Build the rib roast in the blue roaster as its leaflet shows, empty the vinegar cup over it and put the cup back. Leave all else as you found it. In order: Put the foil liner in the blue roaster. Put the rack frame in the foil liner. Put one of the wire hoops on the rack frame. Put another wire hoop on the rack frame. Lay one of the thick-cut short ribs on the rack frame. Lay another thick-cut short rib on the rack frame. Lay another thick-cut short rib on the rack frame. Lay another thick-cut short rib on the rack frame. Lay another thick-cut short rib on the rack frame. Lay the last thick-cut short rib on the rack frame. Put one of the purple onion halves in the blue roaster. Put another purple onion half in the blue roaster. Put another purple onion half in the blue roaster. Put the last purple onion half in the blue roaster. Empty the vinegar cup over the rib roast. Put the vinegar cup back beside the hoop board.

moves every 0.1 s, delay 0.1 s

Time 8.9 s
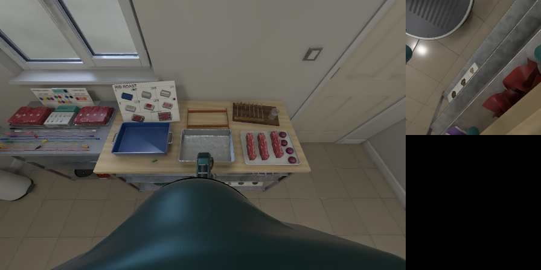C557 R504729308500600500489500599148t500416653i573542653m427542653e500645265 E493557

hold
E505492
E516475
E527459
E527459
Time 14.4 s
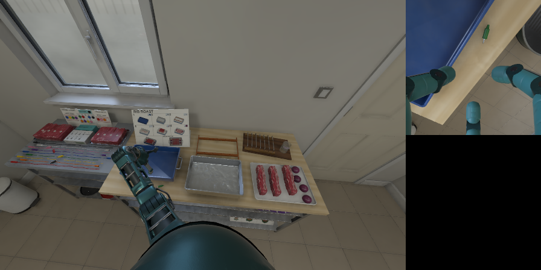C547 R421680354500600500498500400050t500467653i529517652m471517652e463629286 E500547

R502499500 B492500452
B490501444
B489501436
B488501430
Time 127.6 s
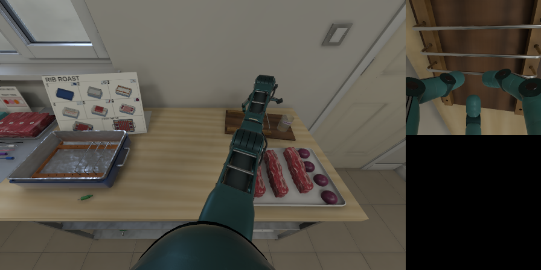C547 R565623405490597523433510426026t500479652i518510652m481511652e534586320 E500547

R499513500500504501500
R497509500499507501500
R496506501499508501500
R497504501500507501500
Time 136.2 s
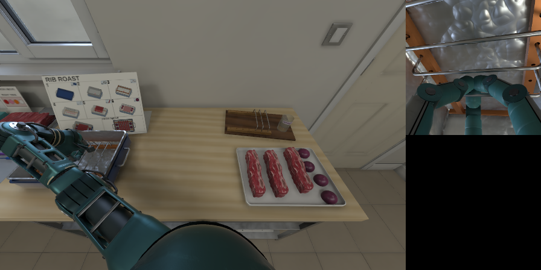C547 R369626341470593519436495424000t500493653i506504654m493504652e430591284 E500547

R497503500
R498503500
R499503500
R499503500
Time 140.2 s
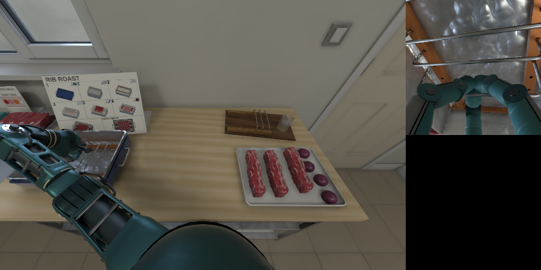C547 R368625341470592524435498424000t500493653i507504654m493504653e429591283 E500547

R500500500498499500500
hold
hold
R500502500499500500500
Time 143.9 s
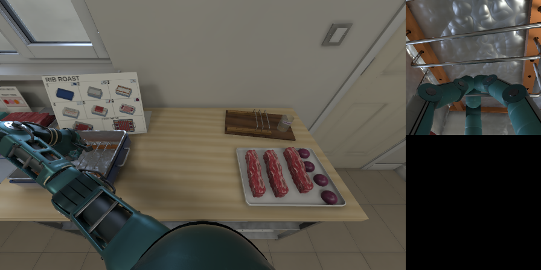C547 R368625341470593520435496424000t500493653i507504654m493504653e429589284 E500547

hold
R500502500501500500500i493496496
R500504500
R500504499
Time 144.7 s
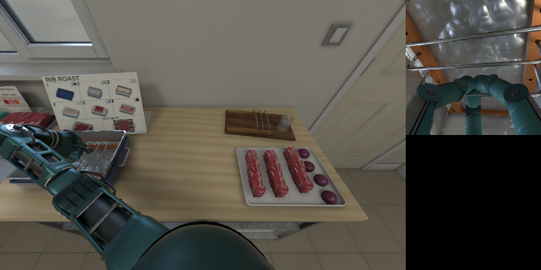C547 R368627341470593521435496424000t500493653i507504654m493504653e429590284 E500547

R498502500
R500503500
R501503500
R502504500
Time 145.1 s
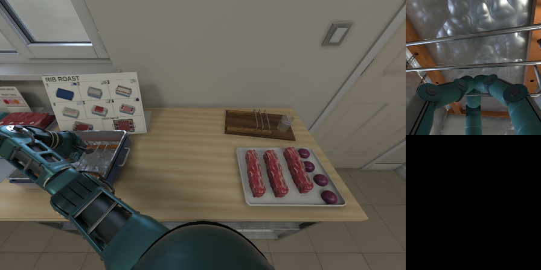C547 R367628341470593521435496424000t500493653i507504654m493504653e429589284 E500547

R502504500
R502504500
R501503500
hold
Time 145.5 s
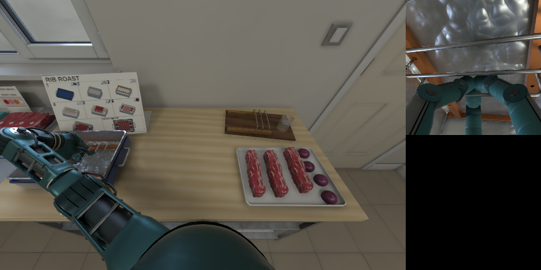C547 R368630341470593521435496424000t500493653i507504654m493504653e430591283 E500547

hold
hold
R500497500
R500493500
R500490500
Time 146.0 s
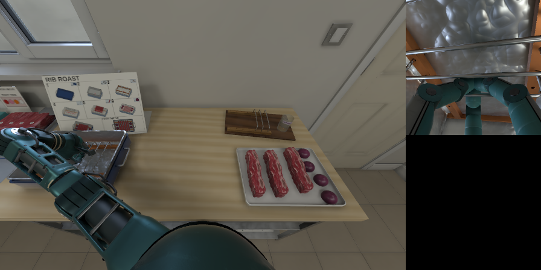C547 R368630341470593521435496424000t500493653i507504654m493504653e430591283 E500547

R500490500
R500491500
R501492500
R501494500
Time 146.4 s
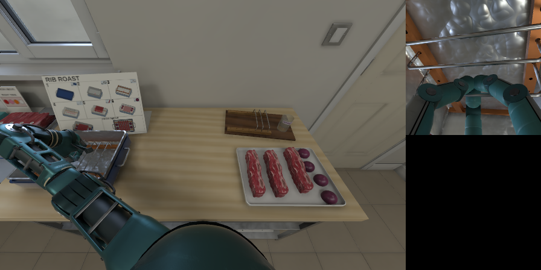C547 R368626341470593521435496424000t500493653i507504654m493504653e429589284 E500547

hold
hold
hold
R501501500
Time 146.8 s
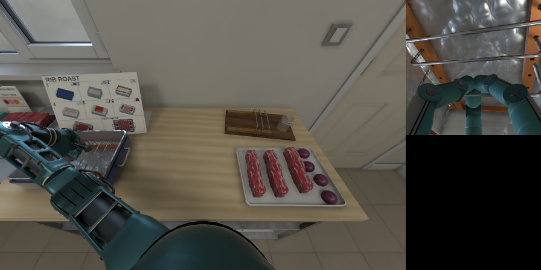C547 R368624341470593521435496424000t500493653i507504654m493504653e429589284 E500547

R503502500
hold
hold
hold
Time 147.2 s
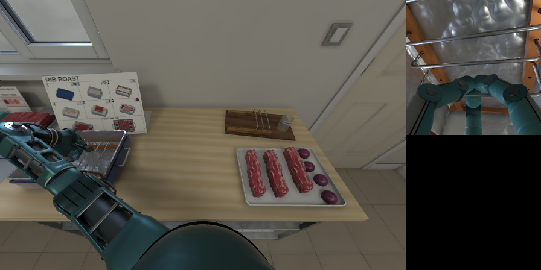C547 R369625341470593521435496424000t500493653i507504654m493504653e430590284 E500547

R500502500
R500503500499501500500
R500504500
R499503500
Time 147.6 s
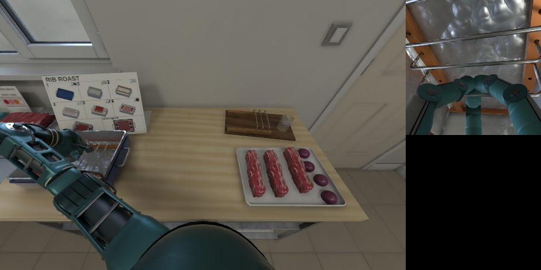C547 R369626341470593521435496424000t500493653i507504654m493504653e430590284 E500547

R498503499
R497502499
R497502500
R498503500
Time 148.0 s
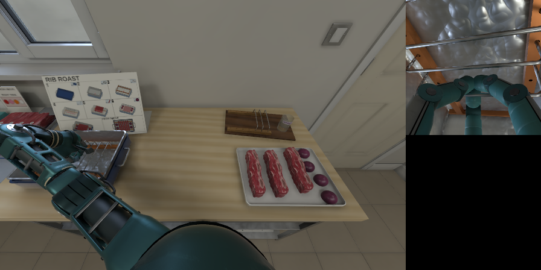C547 R368627340470593521435496424000t500493653i507504654m493504653e429589284 E500547

R500503500
R501504500
R502504500
R502504500
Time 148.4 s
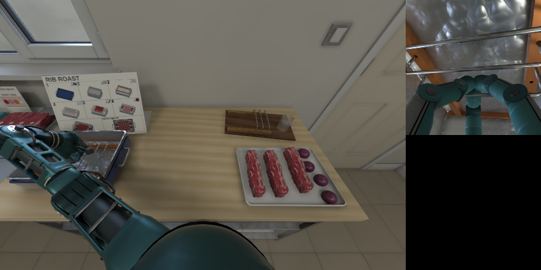C547 R368629341470593521435496424000t500493653i507504654m493504653e429589284 E500547

R501503500
R501503500
hold
hold
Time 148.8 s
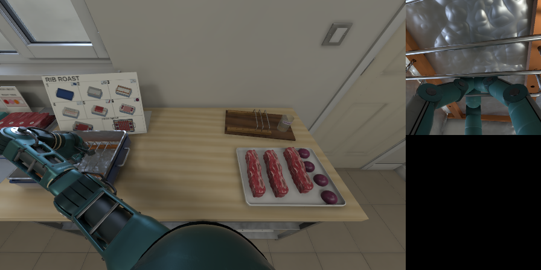C547 R368630341470593521435496424000t500493653i507504654m493504653e430591284 E500547

R500500500
hold
R500499500t500507497i491495495m507496496
R500496500i490494495
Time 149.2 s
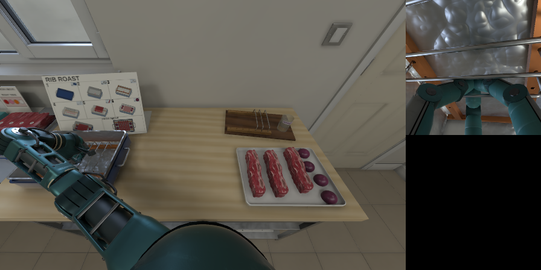C547 R368630341470593521435496424000t500493653i507504654m493504653e430591284 E500547

R500493500t500508496i490494494m508495495
R500491500
R500491500
R500490500
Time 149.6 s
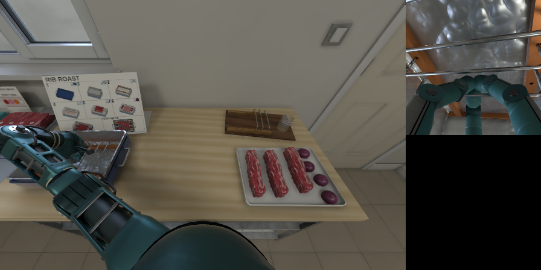C547 R368628341470593521435496424000t500493653i506504654m493504652e430590284 E500547

R500491500
R500494500
hold
hold
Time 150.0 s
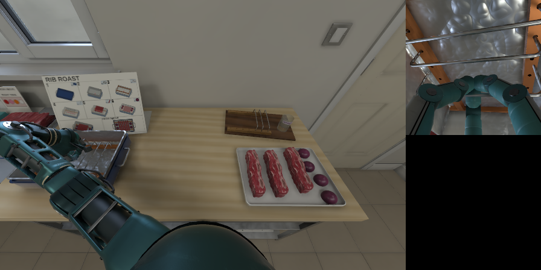C547 R368625341470593521435496424000t500494653i507504654m493504652e429588284 E500547

hold
R503501500500499500500
R506502500
hold
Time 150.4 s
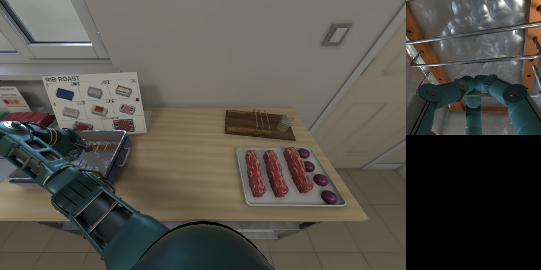C547 R369625341470593520435496424000t500494653i507504654m493504652e429589284 E500547

R502500501
hold
hold
R499501499500501500500
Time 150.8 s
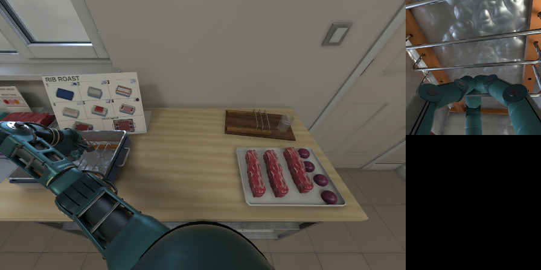C547 R370625341470593520435496424000t500494653i507504654m493504652e430591284 E500547

R498502499
R498503499500501500500
R498503500
R498503500
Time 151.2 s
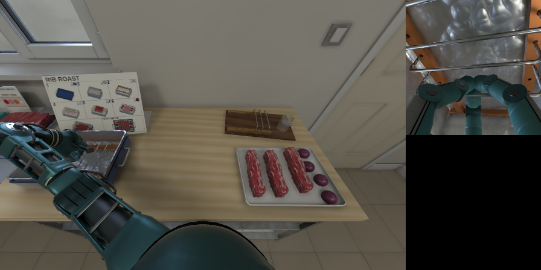C547 R369626340470593521434496425000t500494653i507504654m493504652e430590284 E500547

R497503500
R497503500
R498502500
R499503499
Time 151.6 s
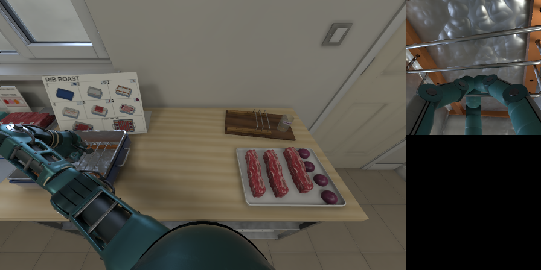C547 R368628341470593521434496425000t500494653i507504654m493504652e429589284 E500547

R500503499i489494494
R501504500i490494494
R501504500
R501504500
